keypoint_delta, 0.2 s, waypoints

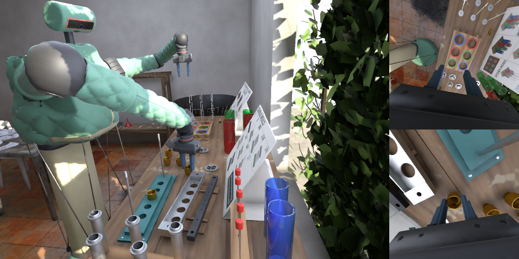R -63 468 883, 0 100 0, -86 0 52, 33. L -78 138 1474, 0 100 0, 99 0 -11, 46. Camera 510, -2 32 95, 100 7 0

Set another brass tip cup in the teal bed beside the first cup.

R497467497493500504511501494 L500500500
